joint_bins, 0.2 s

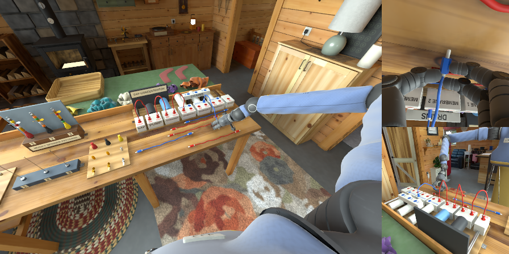R joints 83 68 -113 108 -26 -22 10, 788 -412 27, 58 16 -80, -30 95 -2, 6, tips 0 -18 159, 15 15 160, -15 6 160. Torso joints 757. Base. Head -16 46. Camera 118 -16 761, 67 -19 -71, -28 -96 0

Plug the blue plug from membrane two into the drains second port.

128 128 128 128 128 128 128 0 128 128 128 128 128 128 128 129 129 128 128 128 128 128 128
